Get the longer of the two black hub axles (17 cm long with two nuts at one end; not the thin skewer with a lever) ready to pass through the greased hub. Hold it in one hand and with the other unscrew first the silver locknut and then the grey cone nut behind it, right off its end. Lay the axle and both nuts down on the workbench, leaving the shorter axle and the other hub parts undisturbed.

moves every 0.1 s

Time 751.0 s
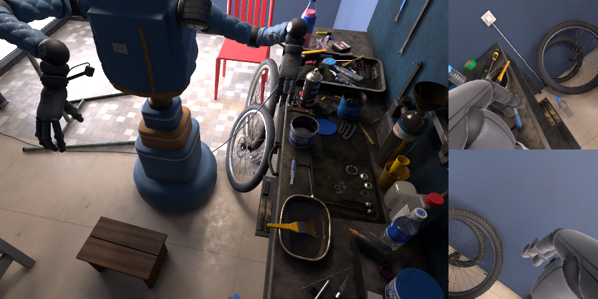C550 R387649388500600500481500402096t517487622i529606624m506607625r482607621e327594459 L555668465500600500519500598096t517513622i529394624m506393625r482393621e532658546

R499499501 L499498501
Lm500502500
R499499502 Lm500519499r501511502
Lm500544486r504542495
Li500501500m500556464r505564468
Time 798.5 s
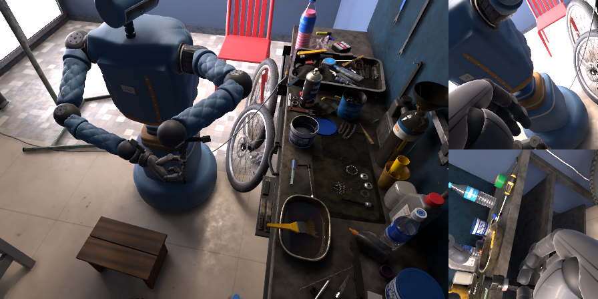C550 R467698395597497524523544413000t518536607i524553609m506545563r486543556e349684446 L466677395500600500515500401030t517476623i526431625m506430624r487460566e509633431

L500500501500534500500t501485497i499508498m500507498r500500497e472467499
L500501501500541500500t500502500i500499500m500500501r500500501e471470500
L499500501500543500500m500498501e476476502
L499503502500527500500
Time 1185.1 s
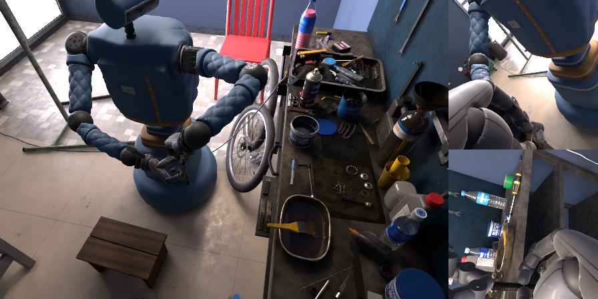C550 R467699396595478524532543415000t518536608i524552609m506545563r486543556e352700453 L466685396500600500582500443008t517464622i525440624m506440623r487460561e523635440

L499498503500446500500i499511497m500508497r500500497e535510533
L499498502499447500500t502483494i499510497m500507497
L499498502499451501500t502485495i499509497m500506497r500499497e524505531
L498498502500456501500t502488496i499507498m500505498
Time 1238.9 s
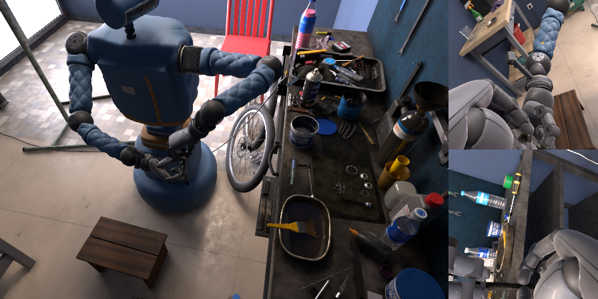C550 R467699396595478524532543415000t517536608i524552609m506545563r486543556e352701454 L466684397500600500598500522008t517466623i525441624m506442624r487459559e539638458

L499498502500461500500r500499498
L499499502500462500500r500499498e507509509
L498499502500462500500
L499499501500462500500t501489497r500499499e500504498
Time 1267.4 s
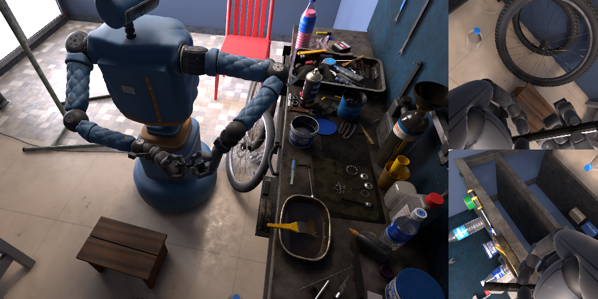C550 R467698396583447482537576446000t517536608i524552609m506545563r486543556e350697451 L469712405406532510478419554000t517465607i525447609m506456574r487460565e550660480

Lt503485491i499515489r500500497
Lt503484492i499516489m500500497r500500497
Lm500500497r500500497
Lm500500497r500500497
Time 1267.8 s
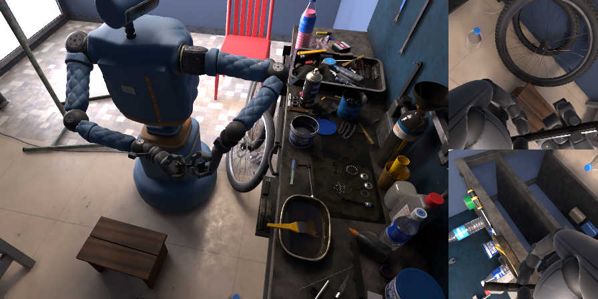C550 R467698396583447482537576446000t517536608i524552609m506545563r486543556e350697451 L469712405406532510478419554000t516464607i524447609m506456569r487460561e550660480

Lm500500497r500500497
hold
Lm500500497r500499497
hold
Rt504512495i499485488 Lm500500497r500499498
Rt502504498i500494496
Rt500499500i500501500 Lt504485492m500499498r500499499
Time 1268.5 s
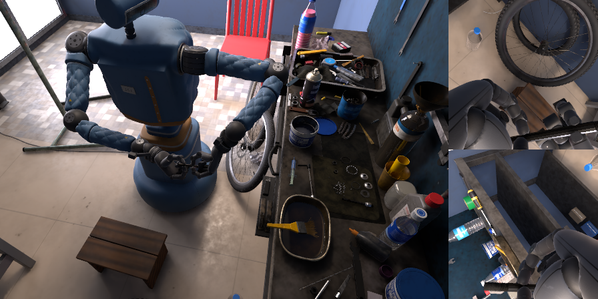C550 R467698396583447482537576446000t517536608i524552609m506545563r486543556e350697451 L469712405406532510478419554000t516464607i524447609m506456565r487458557e550660480

Rt500499500
Rt500498500i500502500
Ri500502500
Rt501494501i501507499m500500502r500499502
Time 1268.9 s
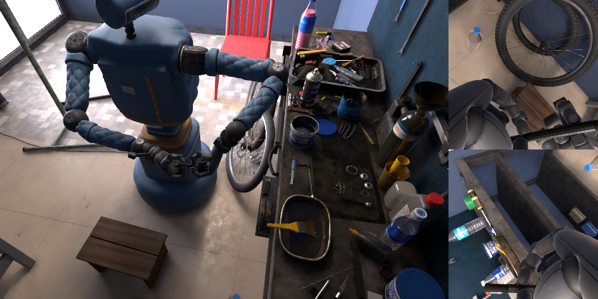C550 R467698396583447482537576446000t517533608i525554609m506545563r486543556e350697451 L469712405406532510478419554000t516463606i524448609m506455564r486458557e550660480

Rt500489501i501513500m500499505r500499505
Rt501486500i502516500m500498507r500499505
Rt500491499m500499508r500499505
Rt500497499m500500506r500499505
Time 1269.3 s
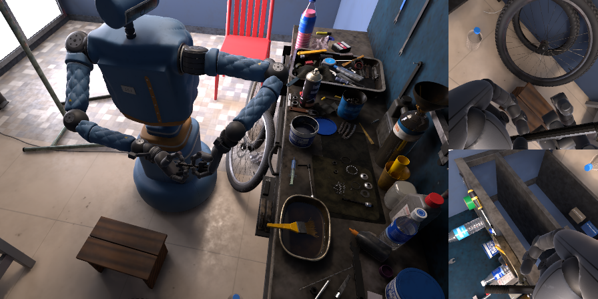C550 R467698396583447482537576446020t517521608i526570609m506543570r487542562e350697451 L469712405406532510478419554000t516463606i524448609m506455564r486458557e550660480

Rm500501504r500499504
Rr500499503
Rm500500501r500499502
Rm500500501 L500497501
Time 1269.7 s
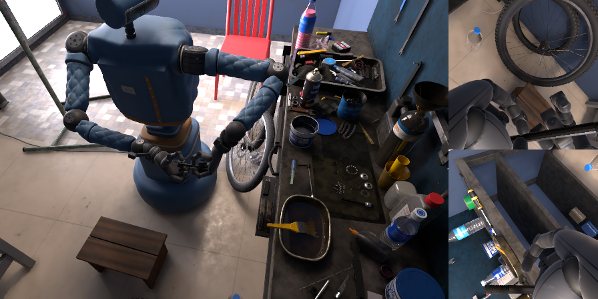C550 R467698396583447482537576446021t517521608i526572609m506544574r487540566e350697451 L469712405406532510478419554000t516463606i524448609m506455564r486458557e550660480

L506494500
R498499502 L513490500
R491504504 L520485500
R481510506 L527480500501499498500
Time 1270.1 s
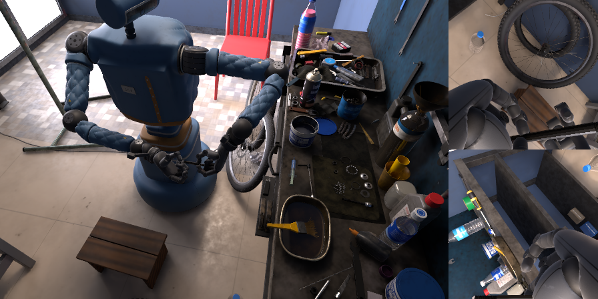C550 R466699397583447482537576446021t517521608i526572609m506544575r487540567e348698452 L475708405406532510478419554000t516463606i524448609m506455564r486458557e550661484

R470516507 L534478502502496494500
R464520509 L539477505503494490500t505486494i499516488
R463522509 L541478508505492487500
R465520509 L540480509506491486500
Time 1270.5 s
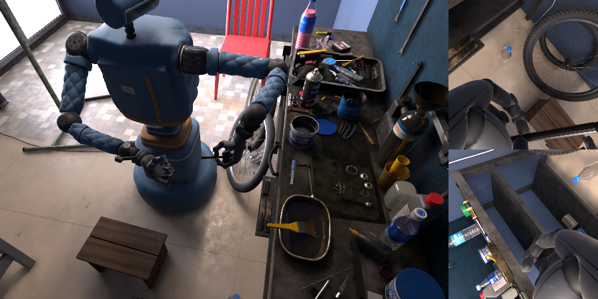C550 R449710400583447481536576446021t517521608i526572609m506544575r487540567e336707459 L494699407412547502459421545000t516463607i524448609m506455564r486458557e551663492

R472516507 L539483509506491485500
R480511505 L538484508506491485500
R490505504 L538486508506490485500
R496500502 L537488507506490484500
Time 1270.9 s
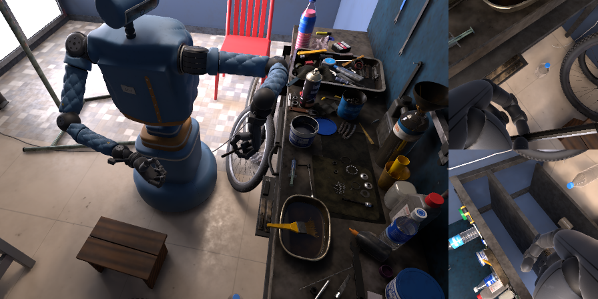C550 R442714402583447482536576446021t517521608i526572609m506544575r487540567e330713466 L510694409423563496439427532000t516463607i524448609m506455564r486458557e552663495

L536490507506491484500
L535491506506491485500
L535492506506490485500e499497493
L535494505506490484500e499498492
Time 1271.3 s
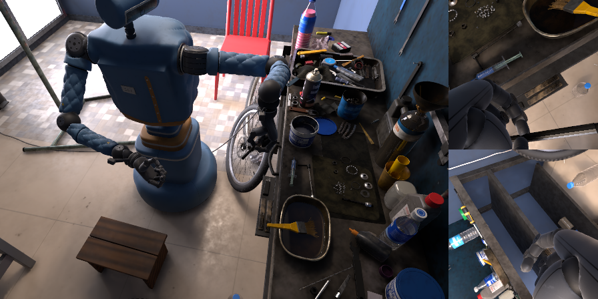C550 R442714402583447482537576446021t517521608i526572609m506544575r487540567e330713466 L529691412442581492419443514000t516463607i524448609m506455564r486458557e552661494

L534495505506491484500e500496492
L534496505506491484500e500495493
L534497505506491484500e499496491
L533497504506490485500
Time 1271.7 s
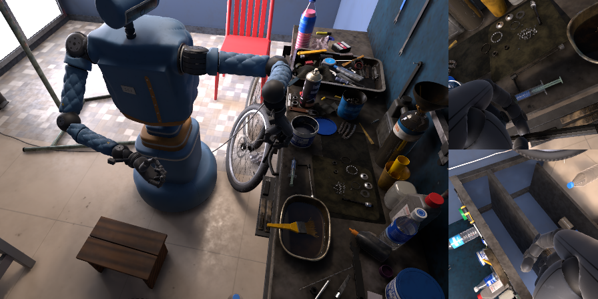C550 R442714402583447482537576446021t517521608i526572609m506544575r487540567e330713466 L543690414461592494408461499000t516463607i524448609m506455564r486458557e552660491

L532497503505491485500
L530497504505492486500
L525498504504493488500
L519498503503494490500
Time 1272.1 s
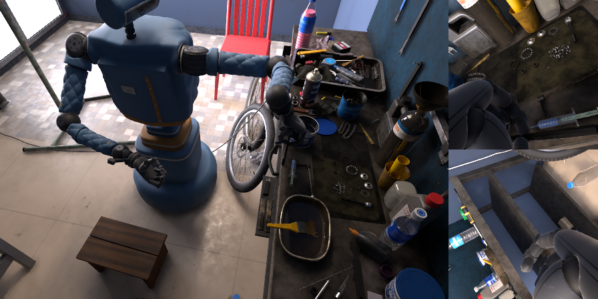C550 R442714402583447482537576446021t517521608i526572609m506544575r487540567e330713466 L558690416482598498403482483000t516464607i524448609m506455564r486458557e551659489

L510498502e499495496
Lt505486493i499516486e499496498
L500498501
hold
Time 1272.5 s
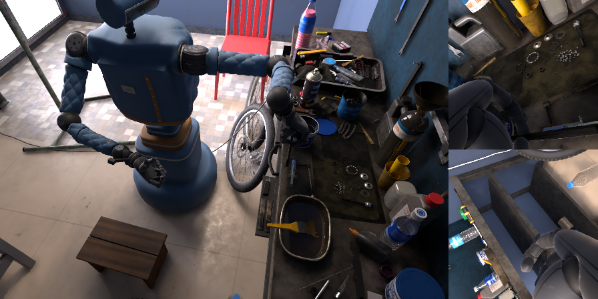C550 R442714402583447482537576446021t517521608i526572609m506544575r487540567e330713467 L560690416485599498403485481000t517464607i524448609m506455564r486458557e551657488

hold
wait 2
R499499500
hold
hold
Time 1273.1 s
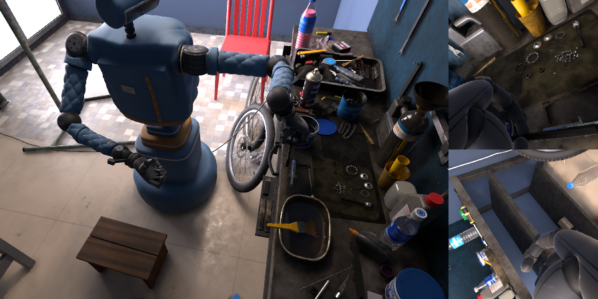C550 R442714402583447482537576446021t517521608i526572609m506544575r487540567e330713467 L560690416485599498403485481000t517464607i524448609m506455564r486458557e551657488

hold
L509502499500499499500
L521506496
L530510494
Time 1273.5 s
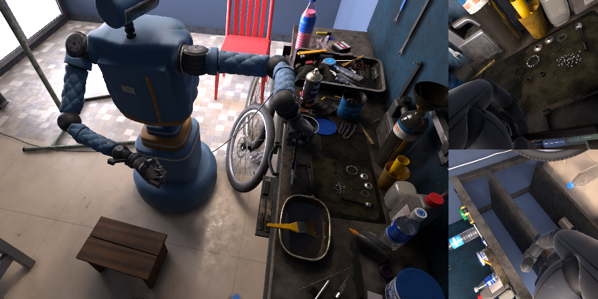C550 R442714402583447482537576446021t517521608i526572609m506544575r487540567e330713467 L567693414486599498403486480000t517464607i524448609m506455564r486458557e551657488

L536513492501499500500
L539514492
L538514492
L535514493500500499500
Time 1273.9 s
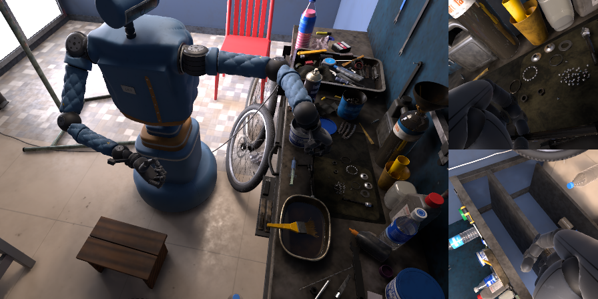C550 R442715402583447482537576446021t517521608i526572609m506544575r487540567e330713467 L582699411485599500403485479000t517464607i524448609m506455564r486458557e551656484

L531516494500499499500
L523519495
L516521496
L510521498
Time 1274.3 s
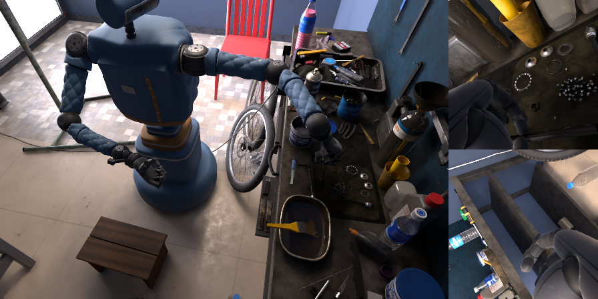C550 R442714402583447482537576446021t517521608i526572609m506544575r487540567e330713467 L594709408485599500403486478000t517464607i524448609m506455564r486458557e549656478

L505519500
L501516501
L500513501
L499510501
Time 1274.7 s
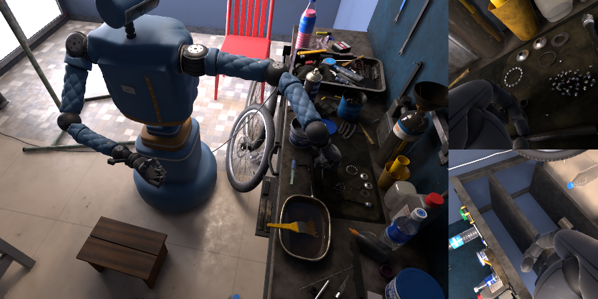C550 R442714402583447482537576446021t517521608i526572609m506544575r487540567e330713467 L595717408486599500403486479000t517464607i524448609m506455564r486458557e549657477

L499506501
L499502501
hold
hold
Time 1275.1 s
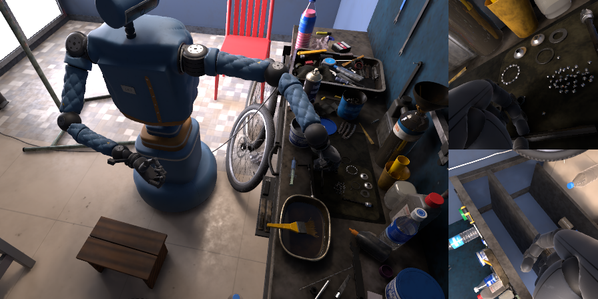C550 R442714402583447482537576446021t517521608i526572609m506544575r487540567e330713467 L595719408486599500403486478000t517464607i524448609m506455564r486458557e549657477

hold
Lt504489496i499513490
Lt502496499i500505497
Lt500501500i500499500
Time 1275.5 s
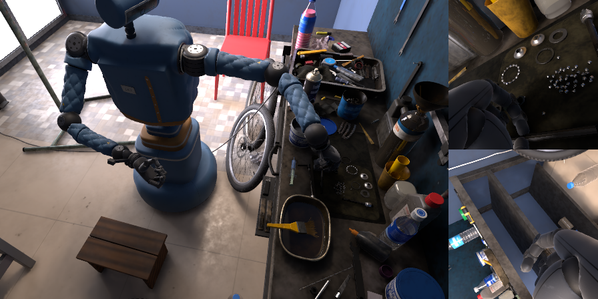C550 R442714402583447482537576446021t517521608i526572609m506544575r487540567e330713467 L595719408486599500403486479000t517464607i524447609m506455564r486458557e549657477

Lt500501500
Lt500502499i500498499
Lt500502499i500498499
Lt501506500i501493500m500500502r500501502
